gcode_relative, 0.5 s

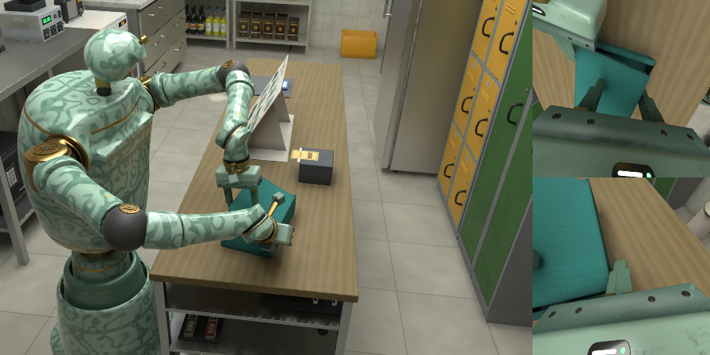R 622 -62 45, 22 69 -69, 98 -16 16, 0. L 503 -39 106, 14 0 -99, -99 2 -14, 58. Base. Camera 808 -1067 858, -20 83 -52, 97 25 4

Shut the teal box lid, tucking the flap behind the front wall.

T1 G91 G1 X0.0 Y0.0 Z0.0 A0.0 B0.0 C0.0 S0.4
T2 G91 G1 X-3.8 Y0.2 Z-12.4 A0.2 B-5.9 C0.2 S54.3
